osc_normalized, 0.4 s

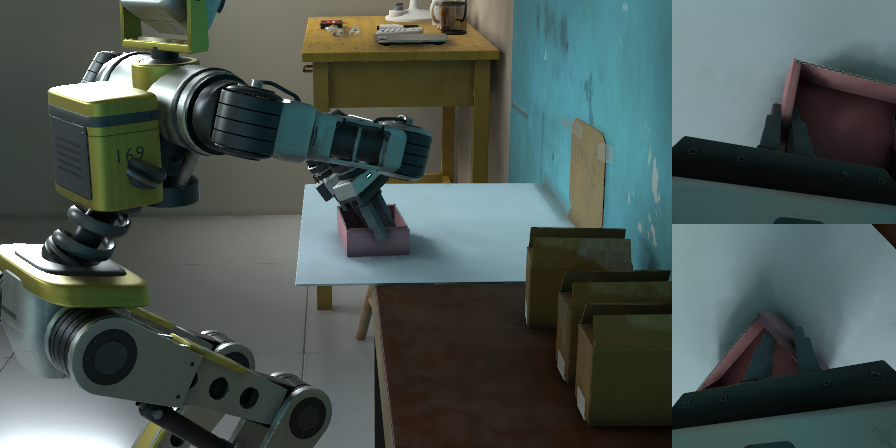R 476 17 54, 35 -28 -89, -88 -43 -21, 25. L 550 171 31, 50 -28 -82, -50 -87 0, 9. Base. Camera -745 -1535 631, 56 78 -28, 81 -58 -1

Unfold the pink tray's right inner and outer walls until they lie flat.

[0.001, 0.004, 0.045, -0.190, -0.142, 0.125, 0.06, 0.000, 0.000, 0.000, 0.000, 0.000, 0.000, 0.87, 0.000, 0.000, 0.000]
